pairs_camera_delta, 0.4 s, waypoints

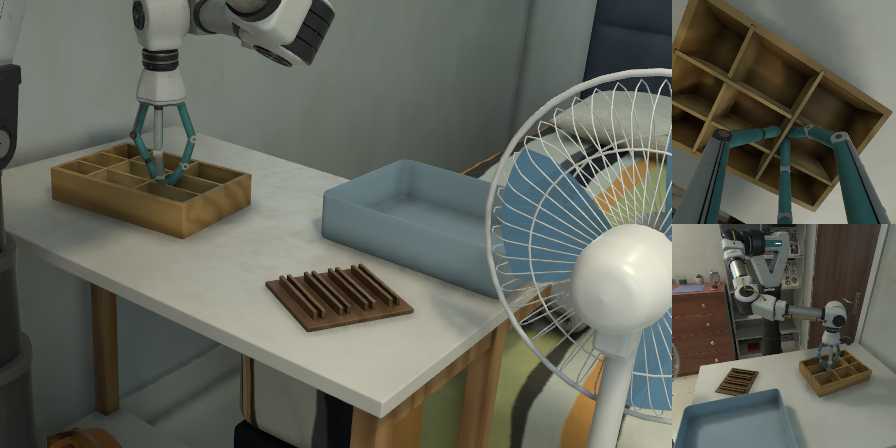R -302 -76 1577, -5 91 41, 88 24 -41, 10, tips 0 -13 198, 8 7 199, -8 7 198. Camera 606, 7 -92 -38

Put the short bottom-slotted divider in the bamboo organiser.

position x=+15 y=-53 z=-31 grip=+47 thumb thumb_x=+0 thumb_y=-24 thumb_z=+1 index index_x=+23 index_y=+11 index_z=+1 middle middle_x=-23 middle_y=+11 middle_z=+2
